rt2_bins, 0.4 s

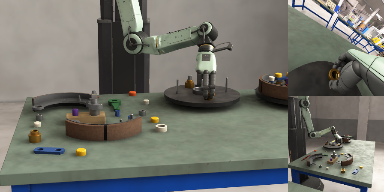R 376 384 887, 0 0 -100, 99 -15 0, 39, tips 20 26 149, 31 85 150, 8 85 150, -14 52 68. Base. Camera 2167 188 1349, -97 -4 -26, -4 100 0

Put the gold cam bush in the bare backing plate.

0 128 128 121 128 128 128 200 128 128 128 128 128 128 128 128 128 128 128 128 128 128 128
